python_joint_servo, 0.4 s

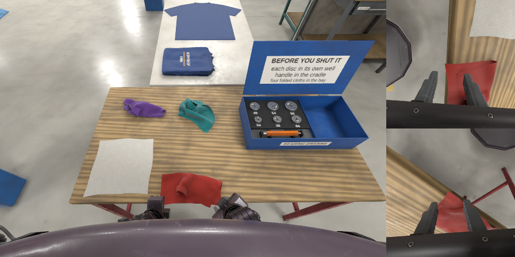R joints -36 31 -39 123 25 -52 -20, 256 -107 36, 40 12 -91, -66 73 -19, 42. L joints 9 47 -94 120 54 -63 -49, 251 120 35, 45 0 -89, 89 -2 45, 42. Torso joints 910. Base. Head 0 56. Camera 123 0 749, 56 0 -83, 0 -100 0
right.servo_j([-0.626, 0.545, -0.688, 2.143, 0.438, -0.916, -0.344])
right.gripper.move(0.042)
left.servo_j([0.150, 0.825, -1.645, 2.093, 0.937, -1.106, -0.847])
left.gripper.move(0.042)
torso.move(0.910)
base.move(0.000, 0.000, 0.000)
head.move(-0.001, 0.979)

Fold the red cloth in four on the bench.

right.servo_j([-0.624, 0.607, -0.825, 2.095, 0.635, -0.688, -0.578])
left.servo_j([0.111, 0.720, -1.790, 1.982, 1.353, -0.876, -1.101])
torso.move(0.911)
